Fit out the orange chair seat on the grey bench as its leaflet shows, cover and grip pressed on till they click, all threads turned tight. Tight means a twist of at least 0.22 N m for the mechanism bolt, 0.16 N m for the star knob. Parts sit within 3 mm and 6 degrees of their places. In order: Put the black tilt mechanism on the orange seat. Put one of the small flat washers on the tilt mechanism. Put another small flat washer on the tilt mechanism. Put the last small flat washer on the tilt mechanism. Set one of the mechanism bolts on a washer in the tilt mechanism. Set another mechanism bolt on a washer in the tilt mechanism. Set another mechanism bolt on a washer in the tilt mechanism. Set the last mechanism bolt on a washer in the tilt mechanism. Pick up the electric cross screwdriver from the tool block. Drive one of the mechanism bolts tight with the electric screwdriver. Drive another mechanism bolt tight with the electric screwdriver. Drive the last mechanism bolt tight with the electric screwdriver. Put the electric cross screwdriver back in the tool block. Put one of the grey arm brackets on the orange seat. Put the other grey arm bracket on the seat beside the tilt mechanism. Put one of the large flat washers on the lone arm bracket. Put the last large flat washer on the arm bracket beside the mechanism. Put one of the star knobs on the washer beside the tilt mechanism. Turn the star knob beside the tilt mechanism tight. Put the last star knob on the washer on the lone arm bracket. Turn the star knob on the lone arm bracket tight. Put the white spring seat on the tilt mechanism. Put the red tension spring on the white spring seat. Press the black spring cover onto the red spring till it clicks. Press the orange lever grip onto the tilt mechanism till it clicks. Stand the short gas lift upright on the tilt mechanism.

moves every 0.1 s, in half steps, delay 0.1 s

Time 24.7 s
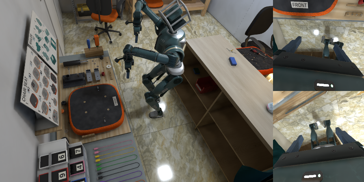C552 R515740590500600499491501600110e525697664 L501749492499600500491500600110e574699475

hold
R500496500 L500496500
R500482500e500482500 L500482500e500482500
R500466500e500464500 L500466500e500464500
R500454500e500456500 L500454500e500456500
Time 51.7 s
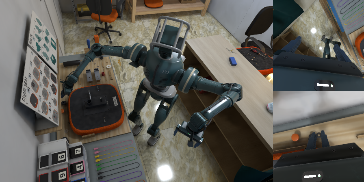C552 R366801472443581486474498597018e440729530 L579727346500600500418500558110e642676392

B495498436
B496498443
B496499453
B497499467
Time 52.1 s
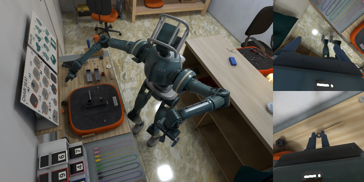C552 R367801513442581497493498600018e451729558 L552727349500600500431500572110e622676382

B499499481
hold
hold
hold
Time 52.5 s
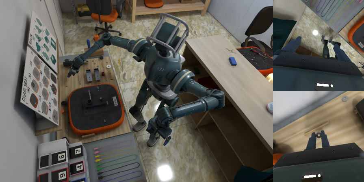C552 R369801524442581500498498600018e456729566 L545727351500600500434500575110e615676380

hold
hold
hold
hold
R515494487
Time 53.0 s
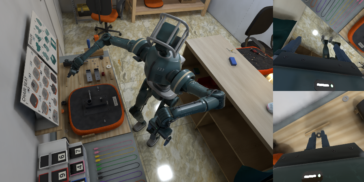C552 R369801523442581500498498600018e456729566 L545727350499600500434500575110e615676380

R531488472500498498500
R549482455500496498500
R564476442501494496500
R574472432501494496500
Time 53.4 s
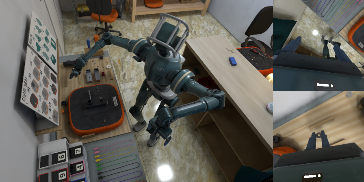C552 R377798516443582499496498600018e456728568 L545727350499600500434500575110e615676380

R582470426501494496500
R582470424501494496500
R582470424499494494500
R582470424499494494500e486494479
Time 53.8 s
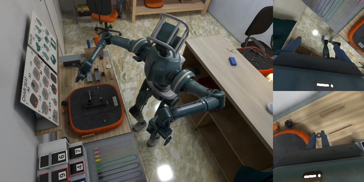C552 R394791500445584497491498600018e456727567 L545727350499600500434500575110e615676380

R582470426501492496500
R582470426501492496500
R582470424501494494500
R580470425501494494500
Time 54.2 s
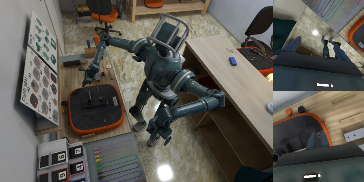C552 R412785483448585494486498599018e453727561 L545727350499600500434500575110e615676380

R582470424501494496500e476496433
R584470424501494496500
R584470424501492496500
R584470424501492494500
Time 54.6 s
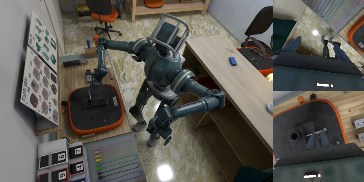C552 R430778466451587492481498598018e448727547 L545727350499600499434500575110e615676380

R582470424501494494500
R582476424499494496500e494494407
R584486422499494496500
R579510427501494496500
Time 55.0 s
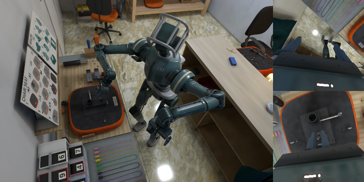C552 R449772449455589490476499597018e445727527 L545727350499600500434500575110e615676380

R574536432501494496500
R553562452500494498500
R531576472498496498500
R513568488e508528493
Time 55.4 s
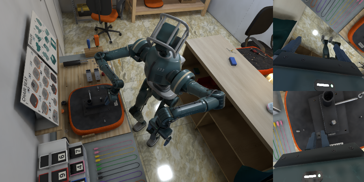C552 R463782437457590489472499596018e448732508 L545727350499600500434500575110e615676380

R503548497
R500524500
hold
hold
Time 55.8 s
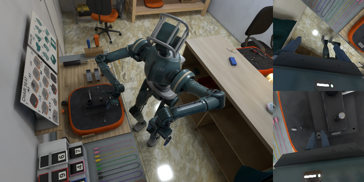C552 R464790436458590488472500596018e450737507 L545727350499600500434500575110e615676380

R500500500
R500502500
R502512500
R504524501
R503530503
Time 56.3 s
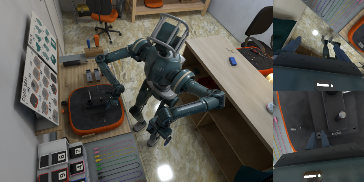C552 R464792436458590488472499596018e450737507 L545727350499600500434500575110e615676380

R502528502
R502522502
R500514500
R500508500
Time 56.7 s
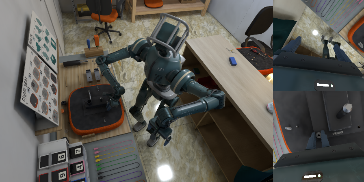C552 R464798437458590488472499596018e451740507 L545727350499600500434500575110e615676380

hold
hold
R500502500500500498510
R500500500500500498508
hold
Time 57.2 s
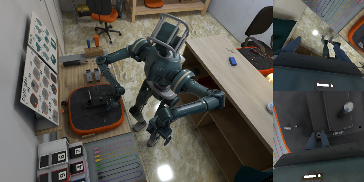C552 R464798436458590488472499596018e451741508 L545727350499600500434500575110e615676380

hold
R500490500
R500470500
R496450507500500500508
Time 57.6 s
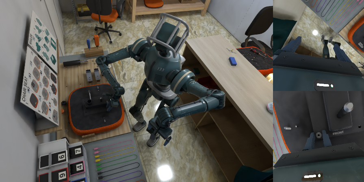C552 R464798437458590488472499596026e451741508 L545727350499600500434500575110e615676380

R492438527502498498500e484464525
R484452556503496495500e479464559
R473478588504496493500
R468496612504496491500
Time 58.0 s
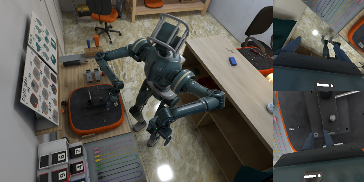C552 R463786443460591489471499596034e448734514 L545727350499600500434500575110e615676380

R468504618504494489500
R469506614504494489500
R469508614506494491500
R466508618506494491500
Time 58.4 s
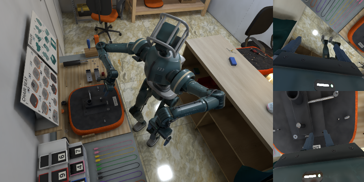C552 R456786467468594490467499594034e447731543 L545727350499600500434500575110e615676380

R467508616504494489500
R467508616504494489500
R467506616506494491500
R469506616506494491500
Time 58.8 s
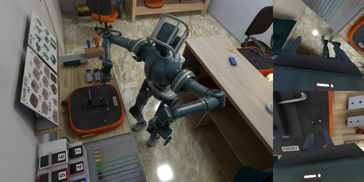C552 R448788493476597492462498592034e459725572 L545727350499600500434500575110e615676380

R467508616504494491500
R467508616504494489500e576470566
R467506616506494489500e571478552
R466506618506494491500
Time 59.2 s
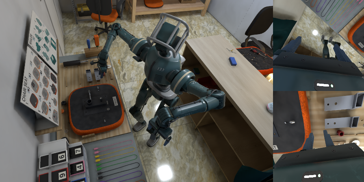C552 R441789519483598494457498590034e476717590 L545727351499600500434500575110e615676380

R469508614504494491500
R469508616504494489500
R466510618506494489500
R467518614506492491500e519498508
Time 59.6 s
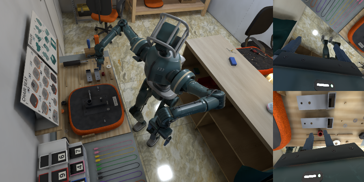C552 R434791545492600497454499589034e488713597 L545727350499600500434500575110e615676380

R470528610506492491500
R473546598504494493500
R480566575503496495500
R485570550503498497500
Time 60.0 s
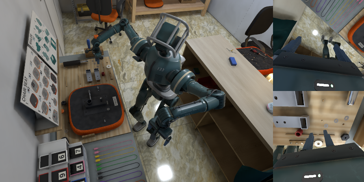C552 R428797569499600500449500586034e490712598 L545727350499600500434500575110e615676380

R493556521502498498500
R499536504
hold
R500502500
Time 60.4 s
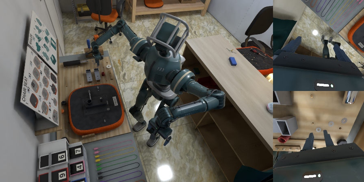C552 R426809575501600501448499585034e485714596 L545727350499600500434500575110e615676380

hold
hold
R500514500
R500528500
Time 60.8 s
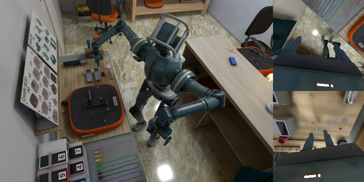C552 R426810575500600501448499585034e485714596 L545727350499600500434500575110e615676380

R500530500
R498524500
R500520500
R500518500
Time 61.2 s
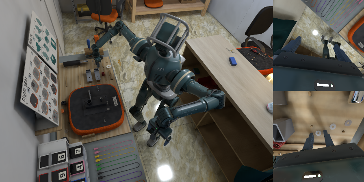C552 R426816575501600501448499585034e482715594 L545727350499600500434500575110e615676380

hold
R500506500500500500467
hold
hold
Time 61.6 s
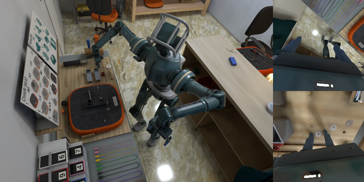C552 R426817575500600501448499585030e481716594 L545727350499600500434500575110e615676380

hold
hold
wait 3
R500496500500500500506
R500484500
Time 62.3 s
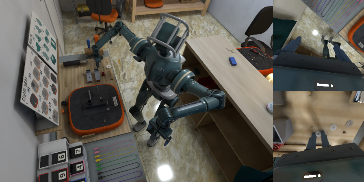C552 R426817575500600501448499585018e481716594 L545727350499600500434500575110e615676380

R500468500
R501454496e524496513
R505438485
R509430467500502500500
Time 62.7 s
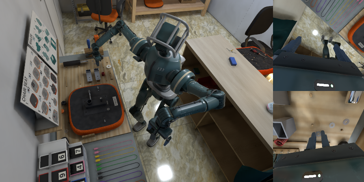C552 R426811575500600502448499585018e485715595 L545727350499600500434500575110e615676380

R518444434500506498500
R527466404500508498500
R532482388500508500500
R533488386500508500500
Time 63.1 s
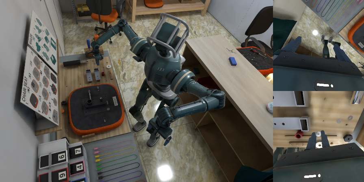C552 R430799561500600502451499587018e487713597 L545727350499600500434500575110e615676380

R533490386498508500500
R532492388498508500500
R533492386500508500500
R533492384500508500500
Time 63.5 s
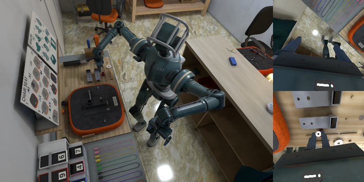C552 R437797536500600501457499590018e479716592 L545727350499600499434500575110e615676380

R533492386500508500500
R533490384498508500500
R533490386498508500500e434526426
R533492386500508500500
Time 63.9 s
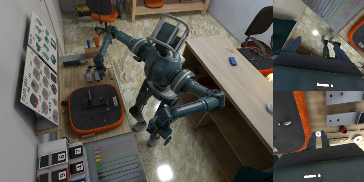C552 R444795511500600501462499592018e465722580 L545727350499600500434500575110e615676380

R531490386500508500500
R532492388500510500500
R531492396498508500500
R527492405498506500500
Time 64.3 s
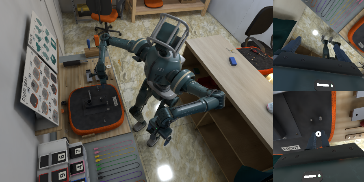C552 R451793486500600502468498595018e452728559 L545727350499600499434500575110e615676380

R520494427500506500500e479508428
R515496450500504500500e487500446
R507498475
hold
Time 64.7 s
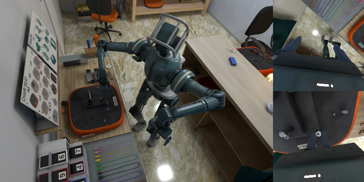C552 R456792469500600501472499596018e447730543 L545727350499600500434500575110e615676380

hold
hold
R500514500
R502526500
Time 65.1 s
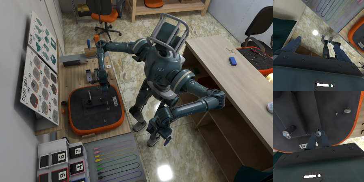C552 R456792468500600501472499596018e447730542 L545727350499600500434500575110e615676380

R502530500
R500528500
R500522500498500500500
R500516500
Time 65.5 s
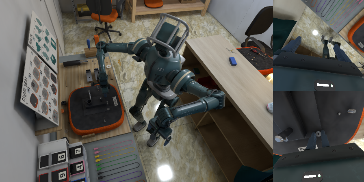C552 R456798469500600501472499596018e447732541 L545727350499600500434500575110e615676380

hold
hold
hold
R500502500500500500510
R500502500500500500508
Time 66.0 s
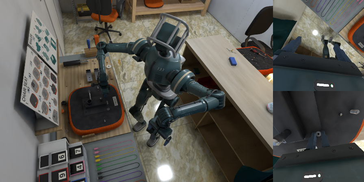C552 R456799469500600500472500596018e447733542 L545727350499600500434500575110e615676380

hold
hold
R500492502
R500472502
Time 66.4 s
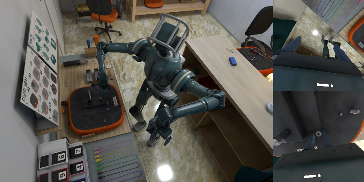C552 R456799468500600500472500596026e447733542 L545727350499600500434500575110e615676380

R495460515500502500500
R487464542500506500500
R474478572500510500500
R467496597500512498500
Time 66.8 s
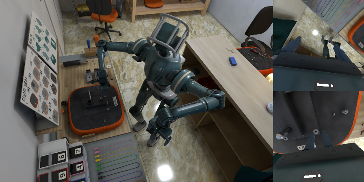C552 R455793473500600500474500597026e448730547 L545727350499600500434500575110e615676380

R463508607500514498508
R462510610500514500500
R462508610502514500500
R462508610502514500500
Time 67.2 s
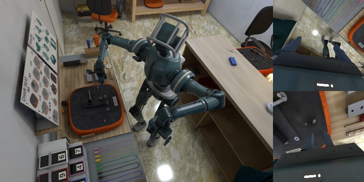C552 R447793495501600500484500599034e457726568 L545727350499600500434500575110e615676380

R462510608500514500500
R461510612500516500500
R461510612502516500500
R462508610502514500500
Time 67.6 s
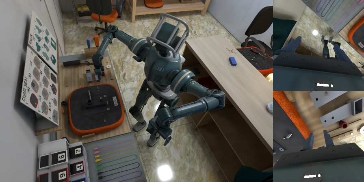C552 R439795520501600501495499600034e470720585 L545727350499600500434500575110e615676380

R459508612500514500500e551482540
R461510612500516500500e545488530
R462510610500516500500e534492522
R462510610502514500500
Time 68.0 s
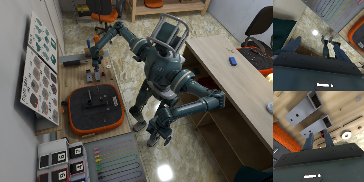C552 R430796545501600501506499600034e480716593 L545727350499600500434500575110e615676380

R460512610502514502500
R462518610500514500500
R466526601500512500500
R468536591502512500500
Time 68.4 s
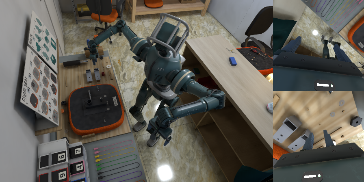C552 R422799569501600501517499599034e484714595 L545727350499600500434500575110e615676380

R475542566502510500500
R486542536
R496530511
R500514502
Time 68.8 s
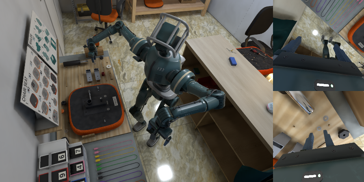C552 R417808584501600501524499597034e481716593 L545727350499600500434500575110e615676380

hold
hold
R502514500
R502528502
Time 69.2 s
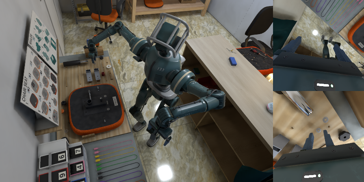C552 R417809584501600502523498597034e480716593 L545727350499600500434500575110e615676380

R500530500
R500524500
R500520500
R500518500
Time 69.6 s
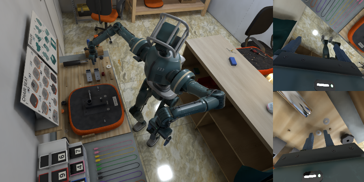C552 R417815585501600502523498597034e478717591 L545727350499600500434500575110e615676380

hold
R500506500500500500466
hold
hold
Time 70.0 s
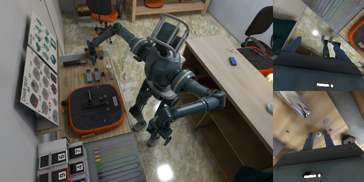C552 R417817585500600502524498597030e477718591 L545727350499600500434500575110e615676380

hold
hold
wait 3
R500496500500500500506
R500486500
